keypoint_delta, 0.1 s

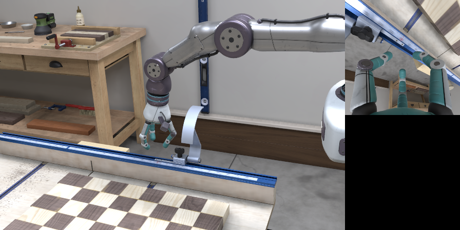R -77 557 1073, -12 99 6, -96 -13 24, 45, tips 0 -29 123, 25 15 123, -25 15 123. Camera 675, -2 41 91, 100 5 0

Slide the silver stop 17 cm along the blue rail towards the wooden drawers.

R508519496493499502515504496t500503500i497498500m503498500
